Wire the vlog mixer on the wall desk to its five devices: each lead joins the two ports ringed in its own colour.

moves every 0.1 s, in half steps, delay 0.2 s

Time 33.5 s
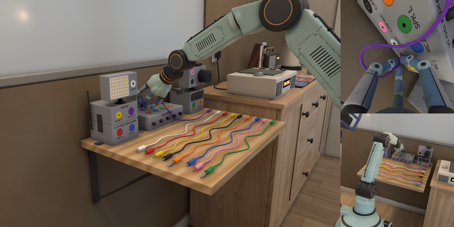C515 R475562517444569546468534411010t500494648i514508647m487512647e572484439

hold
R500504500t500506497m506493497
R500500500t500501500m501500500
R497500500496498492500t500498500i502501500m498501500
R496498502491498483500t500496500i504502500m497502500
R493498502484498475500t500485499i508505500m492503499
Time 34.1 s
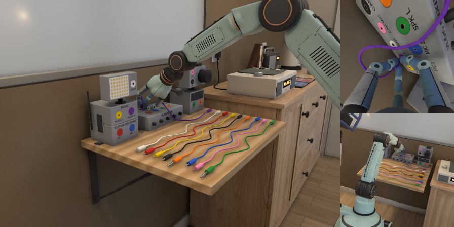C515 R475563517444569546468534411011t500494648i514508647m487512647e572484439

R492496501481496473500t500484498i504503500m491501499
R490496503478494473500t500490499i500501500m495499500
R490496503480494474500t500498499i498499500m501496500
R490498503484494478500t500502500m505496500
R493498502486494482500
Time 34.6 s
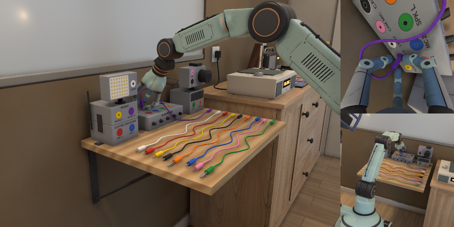C515 R474562517458583535477528407030t500479647i519511647m479515646e566493444

R497498500489496489500
R499500502493498492500m501499500
hold
R500500500498498499500
hold
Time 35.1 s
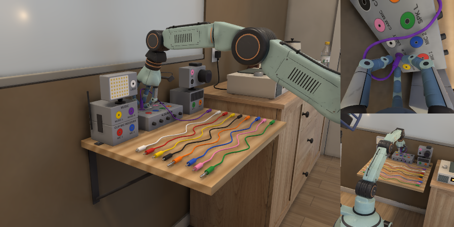C515 R473562518472594521485518403024t500480647i517510646m483510646e558507451

R500500500500500500500
Rt500505500i496498500m504497500
R497498500
R496498502t500505500i496497500m504497500
Rt500505500i496497500m505498500
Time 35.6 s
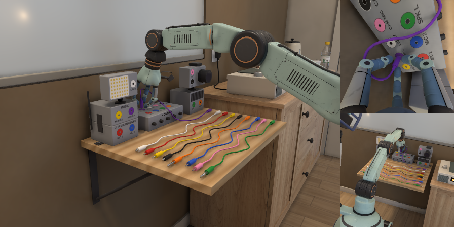C515 R473562518473594520486517402024t500480647i517510646m483510647e558508451

R499500502t500505500i496497500m505498500
Rt500505500i496498500m505498500
Rt500501499i499499499m502499499
Rt500513494i485491491m516490491
R500502500t500523486i472484479m529483478
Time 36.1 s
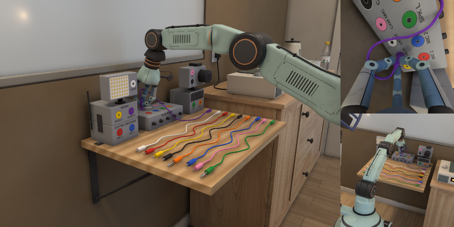C515 R472561518473594521486517403011t500487647i512507647m488507648e557509452

Rt500530480i465480469m536479468
R503500500
R503504500i466481470
R500508500m534479469
R499512502
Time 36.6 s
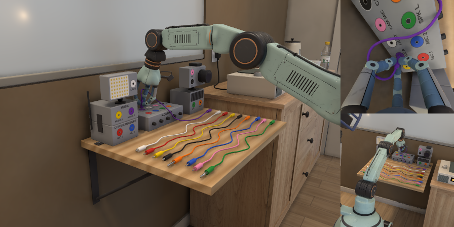C515 R473562518473594520486517402006t500490646i510505646m490507647e557509452

R498516503
R498518503
R496522502
R496526502
R498528503
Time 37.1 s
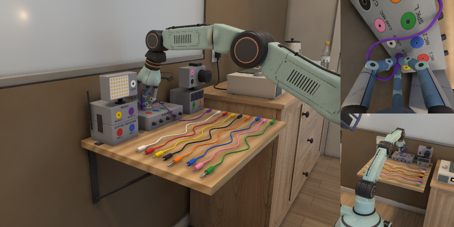C515 R473562518472594521486517403006t500490646i509506646m490507647e558508451

R495530504
R495528504
hold
hold
R498514503t500525483i470482475m532481473
R500500500499502502500t500513492i482490488m519488486
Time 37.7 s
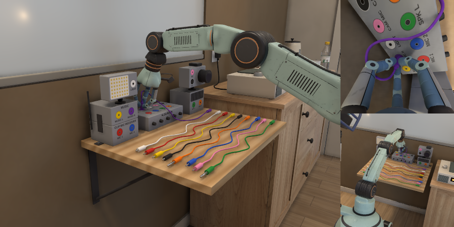C515 R473563518472594521486517403006t500490646i509506645m490506647e558509452

R506486492496510505500t500499499i499499498m502498497
R512474484491520505500t500494501i505503501m496502500
R518476473481536508500t500495500i506505501m496503500
R518490466471550511500t500497499m496502500
R517506462463560509500t500499500i503502501m498501500
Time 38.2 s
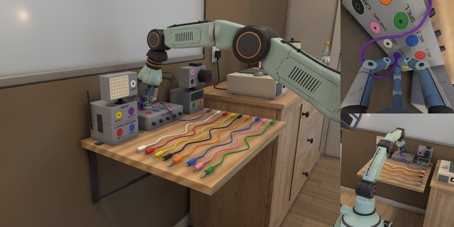C515 R474560516471594519475511404012t500484647i510506645m488507646e559505450

R518508461458566508500
R518504461459570507500
R518500461459570507500
R518498461458570505500
R519494459458570503500
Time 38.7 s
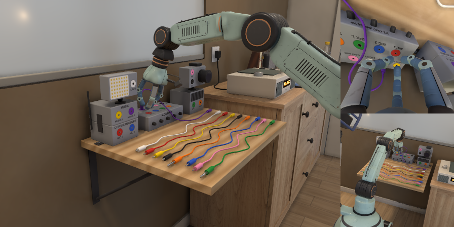C515 R479561505470595503424478438019t500483647i515509646m485509646e564497448

R517494458457570500500
R515494458457570497500
R513494460458568495500
R516494459456570494500
R516494459455568493500
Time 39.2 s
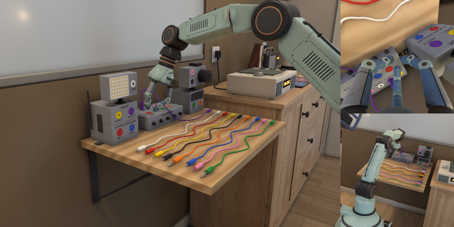C515 R483560494466593489406466502018t500483647i515509646m485509646e569490445

R515496458455568490500
R513496460454566487500
R512498459454566485500
R512502459452564483500
R510504457451564482500
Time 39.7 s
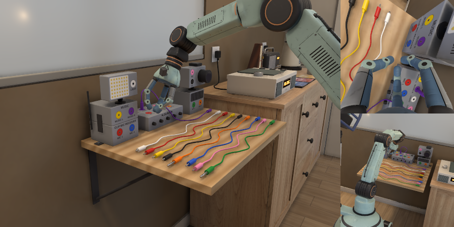C515 R487558482462589475429489570018t500483647i515509646m485509646e574484441

R511506460453564479500
R509508459453560476500
R506512459451560475500
R505516461450560474500
R503518464452554473500
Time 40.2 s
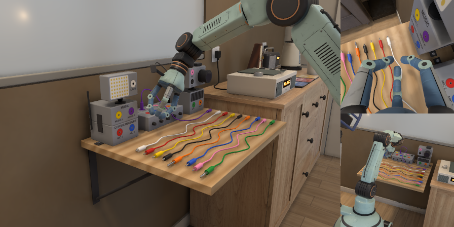C515 R490560469458581460490540591018t500483647i515509646m485509646e577481439

R498522470457548474500
R489532479463540476500
R482536484470530480500
R483532489481514488500
R485522493
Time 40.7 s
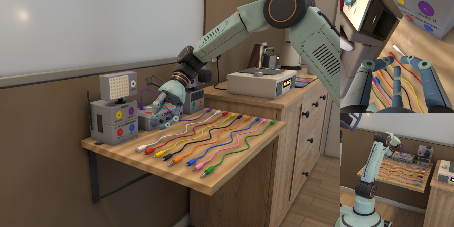C515 R489566460456573449540567562018t500483647i515509646m485509646e575482440

R491514495498500499500
R497508498
hold
hold
hold
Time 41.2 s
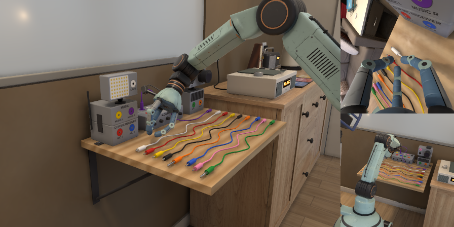C515 R486571459456572446546569556018t500483647i515509646m485509646e572486442

R492508491
R485516483502502501500
R482520478503506500500
R482522478503506500500
R485526483
R490526490500500497500
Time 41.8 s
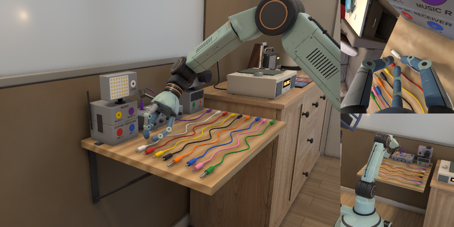C515 R484574456455573448546569556018t500483647i515509646m485509646e570486441

R495520496
R498516499498500499500
R500510500498500499500
hold
R500506497i500503501m500503501
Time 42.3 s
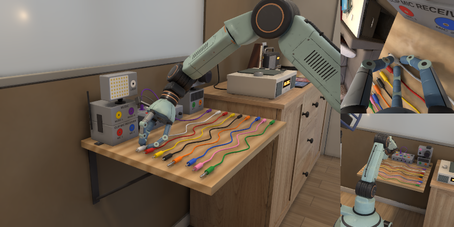C515 R481579453456573448548568555017t500483647i515507646m485507646e568489441

hold
Ri500504502m500504502
Ri500505502
Rm500505502
Ri501506502
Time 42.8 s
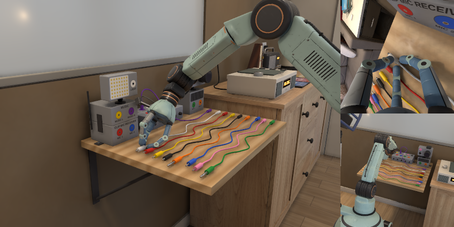C515 R481580453456573448548568555016t500483647i514506646m486506645e568489441

Rm499506502
Ri499503501m502502501
Ri487495493m513494493
hold
hold
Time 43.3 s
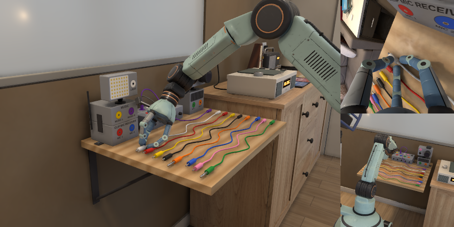C515 R481579453456573448548568555016t500483647i514506646m486506646e568489441

Rm508498496
Ri491498496m509499496
Rt500500499i491498495m509498495
Ri490497495
hold
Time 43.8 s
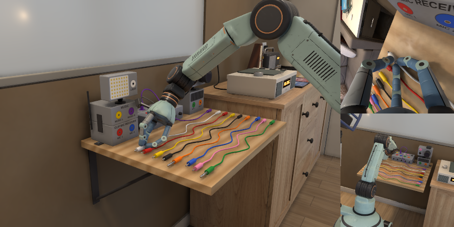C515 R481580453456573448548568555007t500483647i509503643m492502643e567489442

hold
hold
R502490501
R500480503
R502470504
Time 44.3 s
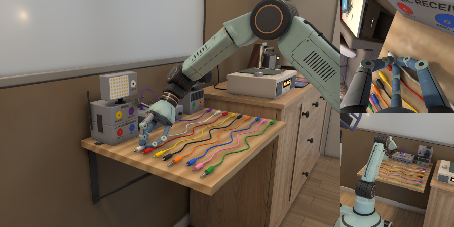C515 R481580453456573448548568555007t500482646i508502643m491501643e567489442

R504464505
R505462504
R503462502
R500476503
hold
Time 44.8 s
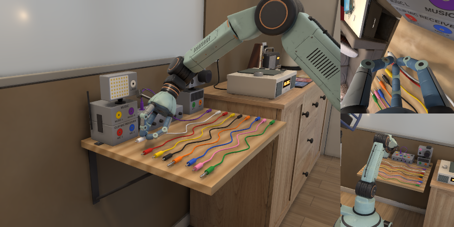C515 R482572454456573448548568555007t500483646i508502643m491501643e570486440

hold
hold
R504474501505500504500
R506448505509498507500
R511432516523494510500
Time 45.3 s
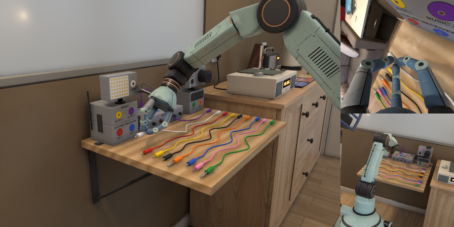C515 R482569454456573448548568555007t500483646i508502643m491501643e571485440

R512428530537490511500
R515432539545484510500
R513442548549482508500
R512448557552482508500
R511452561552482505500
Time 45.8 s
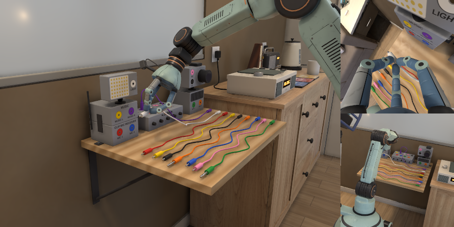C515 R485552461453581465537555575007t500483646i508502643m491501643e580476433

R511454567554484502500
R513458571556484500500
R512462573555482497500
R511468577553482493500
R511474584552482492500
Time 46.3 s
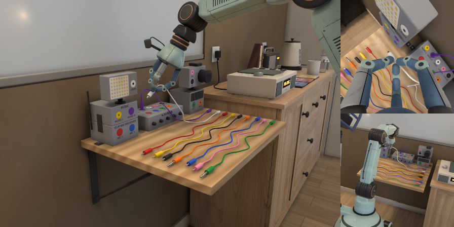C515 R489539480452588500520511597007t500483646i508502643m491501643e586471428

R511478590553482488500
R510490591551482484500
R508498595550482481500
R507510596549480480500
R503520598548478477500
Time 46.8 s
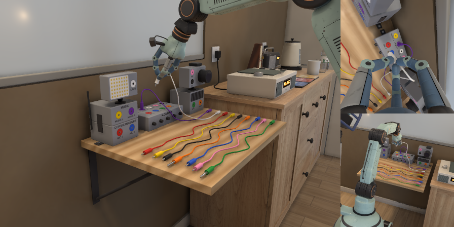C515 R492532504458584534501462593007t500483646i508502643m491501643e585472429

R495536592542478475500
R480550581538478474500
R463560542524480478500
R448562498510484487500
R452556478501488493500
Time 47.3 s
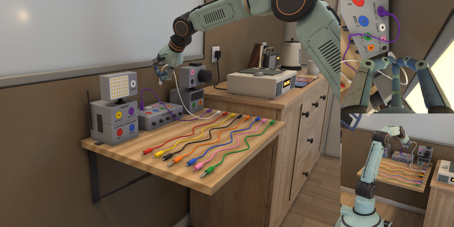C515 R492537528464574557474433570007t500483646i508502643m491501643e577480437

R463548476498492496500
R476534482497496498500
R486524489
R494514495498498499500
R497508498
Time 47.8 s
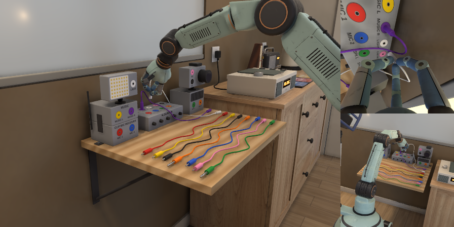C515 R480551527465574557459433562007t500483646i508502643m491501643e569487440

hold
hold
hold
R499508494503496500500
R497516490503490500500
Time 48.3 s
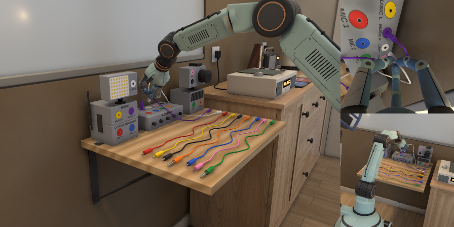C515 R479554526465575556458433562007t500483646i508502643m491501643e569488441

R499516494503492500500
R502514501
R500512503
R499510504
R500508503
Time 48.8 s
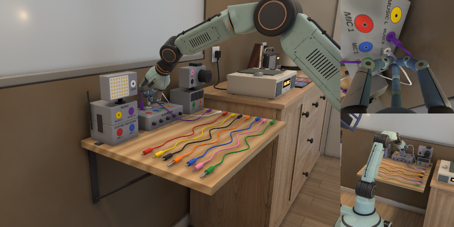C515 R479557525462574556455432558007t500483646i508502643m491501643e569487440

R501510498
R501512498498498499500
R500514500
hold
hold
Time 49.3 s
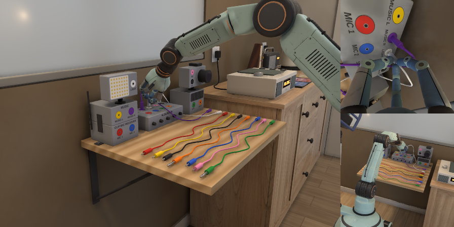C515 R479558525462573556455432558007t500483646i507503643m491502643e569487441

Rt500500501
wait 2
R501514498
R502518497
R501520498
R500520500
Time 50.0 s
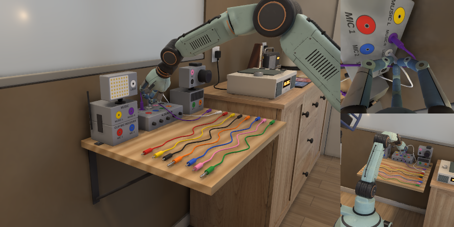C515 R479559525461573556455432558008t500483647i507504643m491503643e569487441

R500524500
R500526500
R500526500
R500526500
R500526500i492494496m508494496
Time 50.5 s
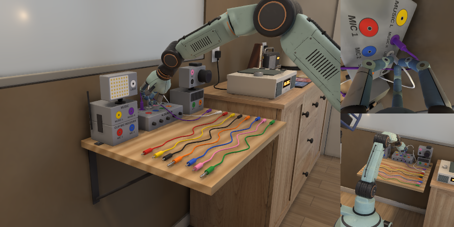C515 R479561525461573556455432558010t500483647i508507644m491507644e569488441

hold
hold
Rm508493495
hold
R502524497
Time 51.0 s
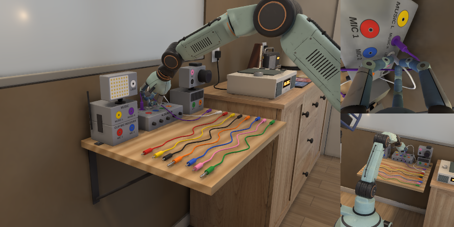C515 R479561525461573556455431557012t500483647i508509644m491509644e569488441

R504522495
R502522497
R498522499
R499522502
hold
R502522504
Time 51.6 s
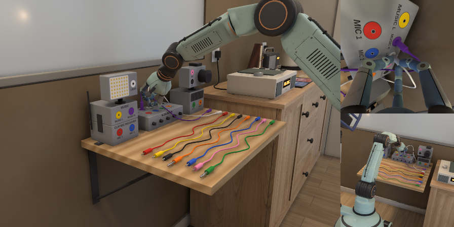C515 R479561524461573556455431557013t500483647i507510644m490510644e569487440

R503522502
R502522501
hold
hold
R500516500
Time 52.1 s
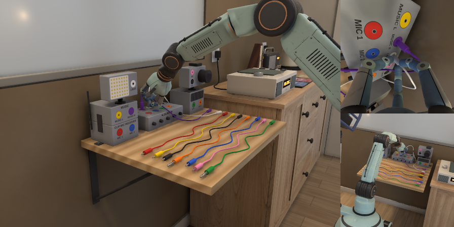C515 R480562524461573556455432558012t500483647i507509644m490508644e569487440

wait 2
R500508500498500499500i509500503m494500503
R501498498500500500500i510501504m493500504
R506482492502500501500i511501504
R509464482500500503500i509501503m495501503
R517458458491504505500m498501501
R520462435478512508500i502500500m501500499
